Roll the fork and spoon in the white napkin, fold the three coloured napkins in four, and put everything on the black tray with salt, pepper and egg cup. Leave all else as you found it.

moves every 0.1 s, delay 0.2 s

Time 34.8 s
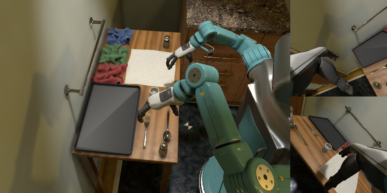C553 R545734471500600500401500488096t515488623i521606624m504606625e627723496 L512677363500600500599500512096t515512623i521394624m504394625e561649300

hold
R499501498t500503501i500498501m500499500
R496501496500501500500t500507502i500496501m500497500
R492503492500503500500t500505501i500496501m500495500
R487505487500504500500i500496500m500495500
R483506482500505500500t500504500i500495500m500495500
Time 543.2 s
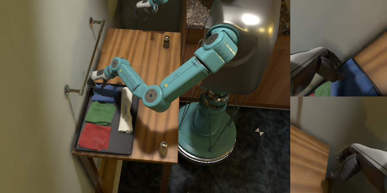C553 R494744583487599506412486545045t515516624i521577625m504577625e574662603 L439759460486599501599514494029t515475625i521431625m504431625e512704398

L505498502500501498500
L505497502500501498500
L505498503500501498500t500499500m500501500
L504498503500501498500t500502500i500497500m500498500
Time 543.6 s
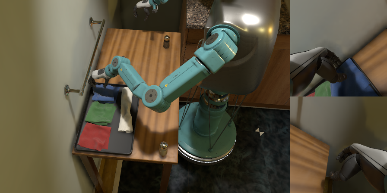C553 R494744583487599506412486545045t515516624i521577625m504577625e574662603 L442758461489599501599511492035t515478625i521428625m504428625e511703397

L504498503500501498500
L505497502500501498500i500498500
L504498501500501498500
L502499501t500501500
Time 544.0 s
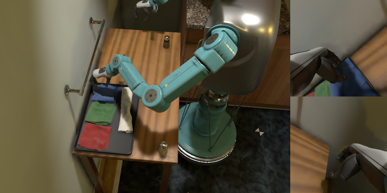C553 R494745583487599507412486545045t515516624i521577625m504577625e574662603 L444757462492600501599508491038t515480625i521426625m504426625e511703397

hold
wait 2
L500500495t500503500i500498500m500497500
L500500490499500499500t500502500
L501500483499500498500t500507500i500493500m500493500
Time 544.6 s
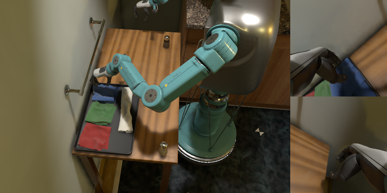C553 R494744583487599507412486545045t515516624i521577625m504577625e574662603 L445757462493600501599507490040t515480625i521426625m504426625e511702397

L501500479500499498500t500502500i500498500m500499500
L500500477500499498500t500506500i500494500m500494500
L500501478500500498500t500502500i500499500m500499500
L501505481t500507500i500493500m500493500
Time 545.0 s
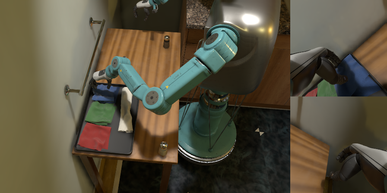C553 R494745583487599506412486545045t515516624i521577625m504577625e574662603 L445757456495600500599505491049t515485625i521421625m504421625e512701392

L501508485500500499500t500502500i500499500m500499500
L501510491t500506500i500495500m500494500
L500511493
L500511497e500500500
